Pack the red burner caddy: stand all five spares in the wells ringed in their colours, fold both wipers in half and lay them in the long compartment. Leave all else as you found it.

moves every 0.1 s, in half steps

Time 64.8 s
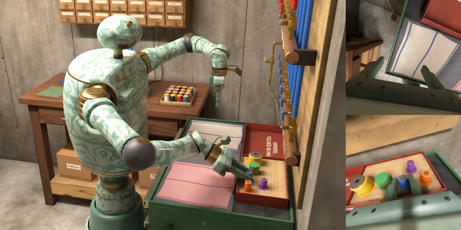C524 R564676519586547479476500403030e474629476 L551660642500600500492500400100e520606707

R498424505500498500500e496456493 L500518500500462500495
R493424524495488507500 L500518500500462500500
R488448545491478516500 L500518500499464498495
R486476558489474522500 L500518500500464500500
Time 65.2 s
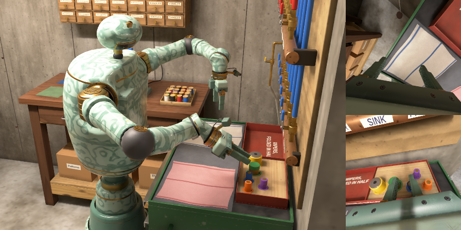C524 R562663525584552485487494401030e474620475 L551664642500600500519500402090e521609707

R485494563489472522500 L501518502500462500495
R483502564488470523500 L500520500500462500500
R482504563488470523500e523468517 L498518501500462500496
R484502562488470523500e525464520 L500518500500462500500
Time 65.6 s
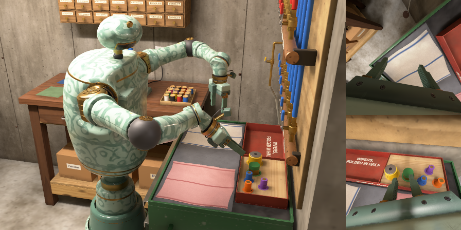C524 R559663538576565497510484402030e478614479 L551668642500600500546500411081e521612707

R484504562488472523500 L500518500499462498495
R482504563489472522500 L500518500499464498500
R481506561489470522503 L498518501498464501495
R481506561488470523500 L500518500498462501500
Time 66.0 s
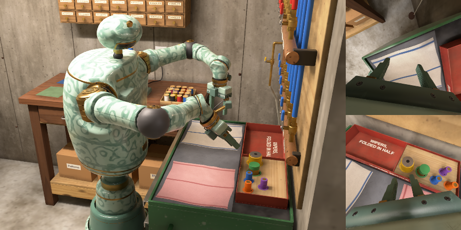C524 R555665551565576506533479408033e484608484 L551672642500600500568500427071e521615708

R481510561488470523500 L500518500500462500495
R481512561488472523500 L500518500500462500500
R481516561489472522505 L500518500500464500495
R480518559489470522500 L500518500500464500500
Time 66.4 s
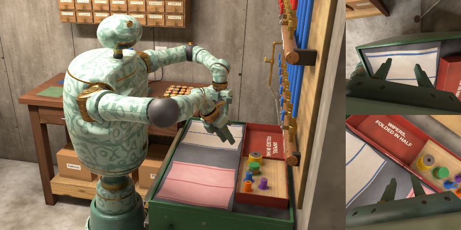C524 R551668564549586511555478420038e491605493 L552676642500600500586500448061e521618708

R480520559488470523504 L500518500500462500495
R480520559488470523500 L500518500500462500500
R480520559488472523504 L500518500500466500500
R479520557487472521500 L500510500499478498500
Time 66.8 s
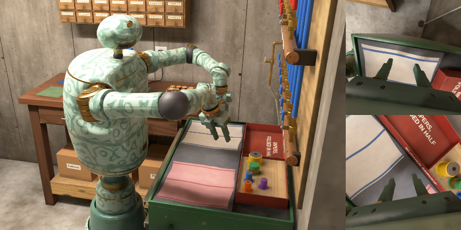C524 R546672576532594511574482436046e499604504 L552680642500600500596500472056e522620707

R479520557488470520503
R479520557489470522500 L498500501
R479520557488472523504
R481518556488472523500
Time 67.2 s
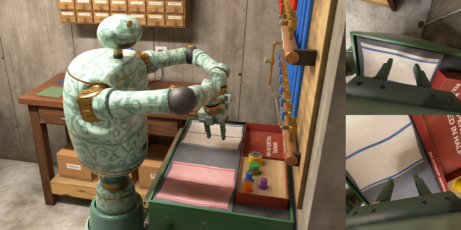C524 R542677588514599507589490455053e505606517 L552680642500600500596500473056e521621708

R480518555489472522503
R480518550488472520500
R483514544489476517500
R489508529494486510500
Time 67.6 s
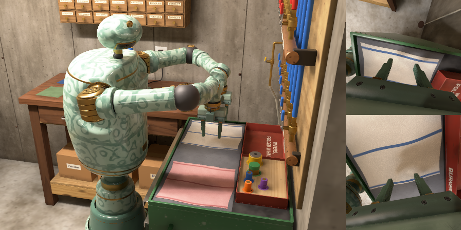C524 R538680598499600500596501472056e509609532 L552680642500600499596500473056e521621708

hold
hold
hold
R500498500500500500500
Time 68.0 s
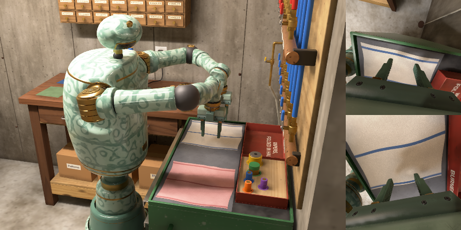C524 R538680598499600500596501473056e509610534 L552680642500600499596500473056e521621708

hold
hold
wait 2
R498520501 L495518496
R498538501 L493538492501500502500
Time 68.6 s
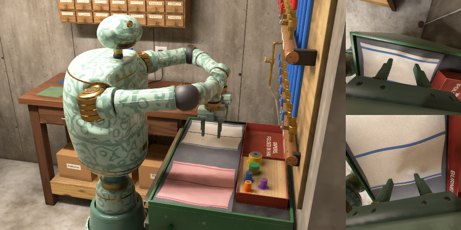C524 R538681599499600500596501473056e509610534 L551682642500600499596499473056e521622708

R498542501 L493542492
R499534498 L498534497
R497522499 L497522499
R498512501500498500489 L498512501499498498489
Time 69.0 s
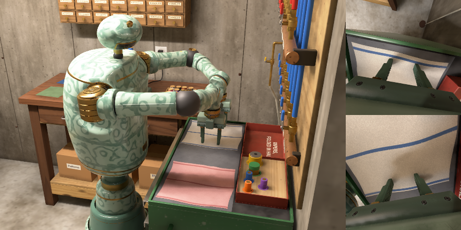C524 R538688599499600500596501473056e509615534 L551689641500600500596500473056e522625706

R498508501500500500500 L498508501500500500500
R500508500500502500490 L500508500501502502490
R500508500500500500490 L500508500501500502490
R502508499500498500490 L500506500500498500490
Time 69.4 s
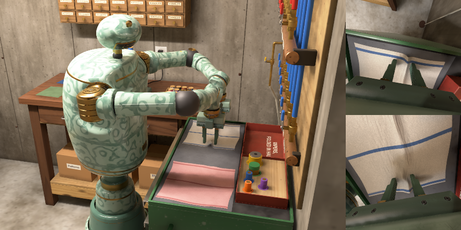C524 R537688599499600500596501473036e509615534 L551689641500600500596500473036e522625706

R502504499500500500490 L500504500498500501490
R502502499500502500490 L500502500498502501490
R502500499500500500490 L500500500500500500490
R499498498500498500491 L500498500500498500491
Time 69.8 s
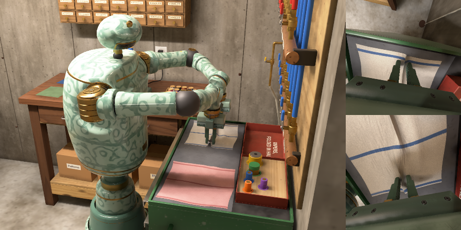C524 R537688599499600500596501473017e509615534 L551689641500600500596500473016e522625706

R499498498499500498491 L500498500500500500492
L498498501500502500495
R500500500
L500498500
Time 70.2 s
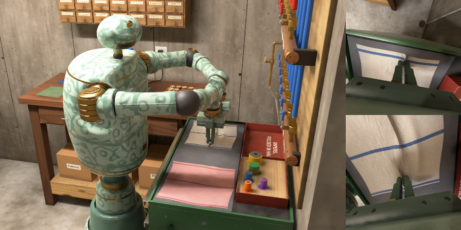C524 R537688599500600500596500473007e509615534 L550689641500600500596500473007e522625706

R500500500500500500495
hold
hold
hold
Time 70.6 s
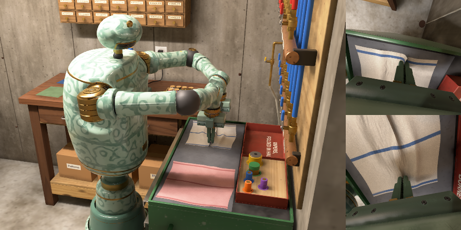C524 R538687599500600500596500473003e509614534 L551688641500600500596500473002e522625706

R496468500499500498500 L498462501499500498500
R496430500498500497500 L498424501499500494500
R497404499498500492500 L498402501497500490500
R498398497497500490500 L499400498497500490500
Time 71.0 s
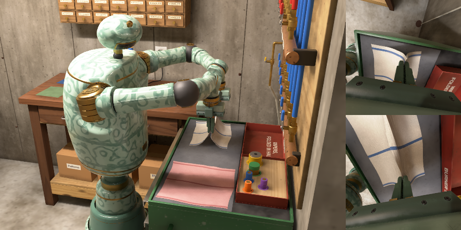C524 R538673599505600499596495473002e508606533 L551673641505600498596495473002e521619708

R512402484495498487500 L510402485498498488500
R527416467493498483500 L525416468496498484500
R548452442494498481500 L544452444493498479500
R563486424494498476500 L560488426494496476500
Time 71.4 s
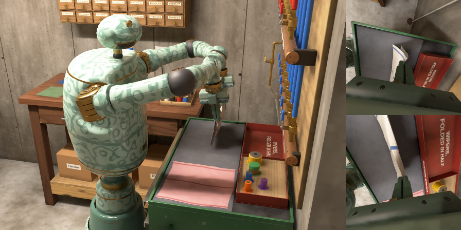C524 R545659590517598495595482475002e505595529 L557659633518598495595482475002e524612704

R574506418493496474500 L570508420493496474500
R576514423492496473500 L575514424492496473500
R582520441491498471500 L579520440490498469500
R586526457492500470500 L583526456491500468500
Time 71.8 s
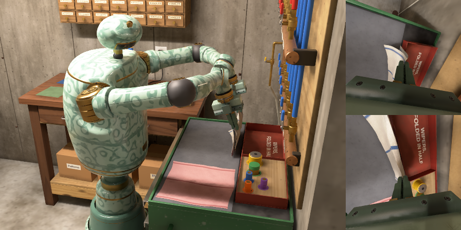C524 R562662576536593491590463478002e505600520 L574662619536593491590463478002e531615693

R585532471493500474500e511536508 L585534471493500474500
R579538477495500482500e513540516 L581540478495500482500
R572542481497500490500e514544522 L572544481497500490500
R566542484e512544525 L565544482
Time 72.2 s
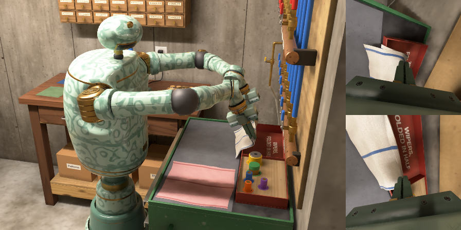C524 R579671572545588488586453479002e507608523 L590670614546588489586453479002e534621686

R558544486 L558546484
R551544488 L551546488
R541546491 L541548491
R535544492 L536548491
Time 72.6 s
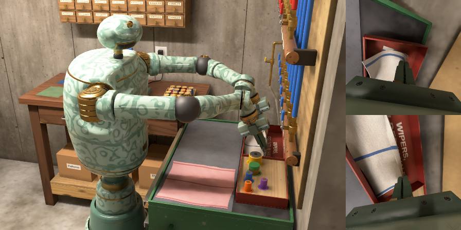C524 R589680569545588489586453479002e509618529 L601680612546588489586453479002e536627679

R531542494 L532546491
R527538494 L527540494
R517524497 L517524497
hold
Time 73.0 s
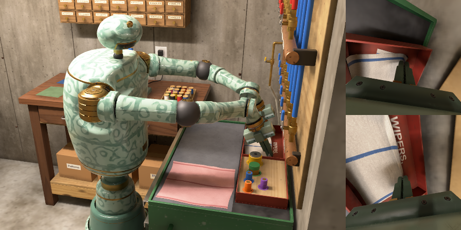C524 R594686568546588489585452479002e509624534 L605686611546588488585452479002e536631674

hold
hold
R500504500500500500513 L500502500500500500513
L500502500
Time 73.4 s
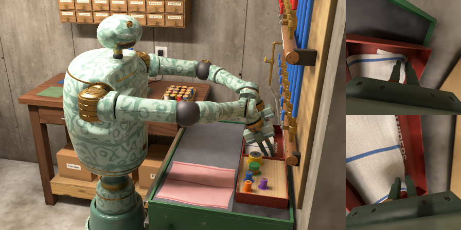C524 R594686568546588489585452479015e509624534 L605686611546588488585452479015e536631674

hold
hold
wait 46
R500500500500500500507 L502502499500500500507
R511500499499500498500 L512500498498500497500
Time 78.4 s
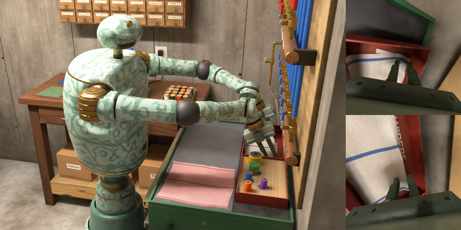C524 R594686568547588489585452479022e509624534 L606686610547588488585452479022e536631674

R520500496499498494507 L520502496499500494507
R530496492499500489500 L530500492497500490500
R530492492497500490509 L530496492497500490504
R511466499499500498500 L505482497499500498500
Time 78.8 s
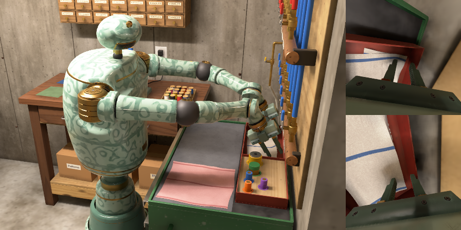C524 R599684567551585487583447480038e510625537 L611684609552585487582447480033e537631672

R485442506501500506506 L479466503501500506503
R471428509502500508500 L464458506502500508500
R472440507502500508500 L464464506502500508500
R484464504e498472492 L482480505
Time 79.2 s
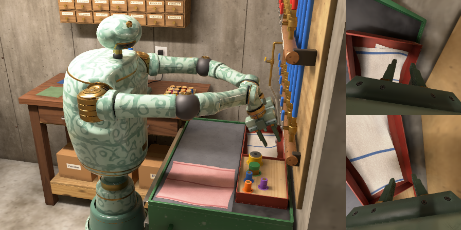C524 R594671568547588489585452479044e509618533 L605677610547587488585452479036e537627675

L494494501502500503500
hold
hold
hold
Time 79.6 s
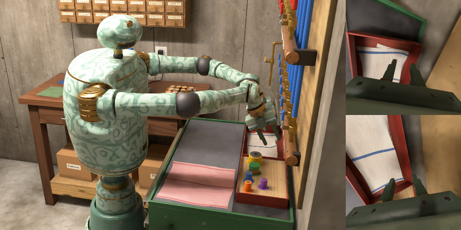C524 R594671568546588489585452479044e509616533 L605677610546588489585453479036e537626675

hold
L500500500
hold
L500502500500500500480
L501520506
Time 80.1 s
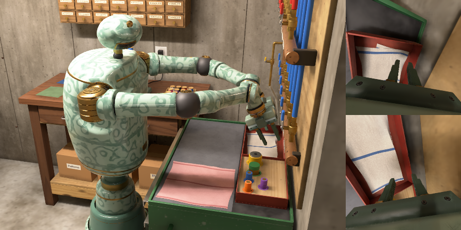C524 R594671568546588489585452479044e509616533 L605678610546588489586453479016e537626674

L502542512500500500491
L504548511
L506538503
L516520496
